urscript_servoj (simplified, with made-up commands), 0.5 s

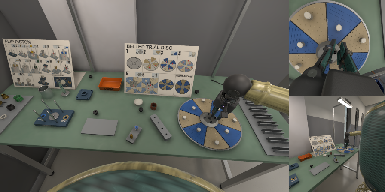R joints 91 57 86 129 -105 -89 98, 614 -223 59, 20 -10 -97, -44 -90 1, 16. Torso joints 613. Base. Head 17 47. Camera 127 22 611, 66 20 -73, 29 -96 0
servoj([1.5799, 1.0033, 1.5015, 2.2476, -1.8279, -1.5572, 1.7088])
rq_move(219)
set_torso([0.613])
set_base([0.000, 0.000, 0.0000])
set_head([0.2906, 0.8153])

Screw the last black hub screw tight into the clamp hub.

servoj([1.5797, 1.0703, 1.4993, 2.2488, -1.7522, -1.3460, 0.6908])
set_head([0.2893, 0.8151])
